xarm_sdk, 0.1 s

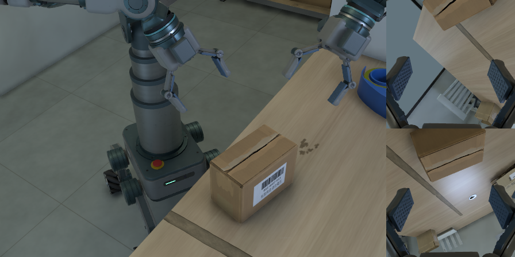R 547 -51 264, 28 38 -88, -14 93 35, 96. L 635 121 265, 10 -63 -77, 44 72 -54, 96. Camera 1141 -311 753, -70 27 -67, 41 91 -6
right.set_servo_cartesian([546.5, -50.9, 263.8, 158.4, 17.9, -178.3])
right.set_gripper_position(850)
left.set_servo_cartesian([634.9, 120.8, 264.8, -145.0, 20.6, 162.2])
left.set_gripper_position(849)

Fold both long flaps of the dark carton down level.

right.set_servo_cartesian([547.5, -51.2, 262.6, 158.5, 17.7, -178.2])
left.set_servo_cartesian([635.6, 120.6, 264.0, -145.0, 20.5, 162.1])
